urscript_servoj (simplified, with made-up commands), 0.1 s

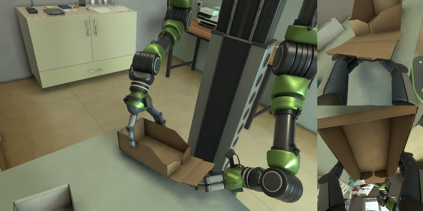R joints -19 -14 97 5 -38 -152, 417 -43 88, 1 40 -92, -100 4 1, 120, tips 0 -68 146, 12 69 147, -12 69 147. L joints 25 5 50 38 -94 -59, 413 161 28, 44 -81 -39, -85 -25 -46, 15, tips 0 17 146, 12 -16 146, -12 -16 146. Torso joints 826. Base. Camera 861 321 592, -67 -49 -56, -64 76 9
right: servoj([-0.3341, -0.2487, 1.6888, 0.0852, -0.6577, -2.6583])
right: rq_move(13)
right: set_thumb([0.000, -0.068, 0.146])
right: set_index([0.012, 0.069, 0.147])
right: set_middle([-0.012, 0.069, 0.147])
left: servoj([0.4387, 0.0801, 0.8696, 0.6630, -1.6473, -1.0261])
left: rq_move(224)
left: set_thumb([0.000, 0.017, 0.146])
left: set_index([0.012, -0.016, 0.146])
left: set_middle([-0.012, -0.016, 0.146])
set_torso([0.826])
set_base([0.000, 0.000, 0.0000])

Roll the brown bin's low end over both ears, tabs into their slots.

right: servoj([-0.4406, -0.2132, 1.6534, -0.1486, -0.7089, -2.4715])
right: rq_move(43)
right: set_thumb([0.000, -0.040, 0.151])
right: set_index([0.012, 0.042, 0.152])
right: set_middle([-0.012, 0.041, 0.152])
left: servoj([0.3931, 0.0627, 0.9095, 0.6424, -1.6204, -0.9918])
left: set_thumb([0.000, 0.017, 0.145])
left: set_index([0.012, -0.016, 0.147])
left: set_middle([-0.012, -0.015, 0.146])
set_base([0.000, 0.000, -0.0002])
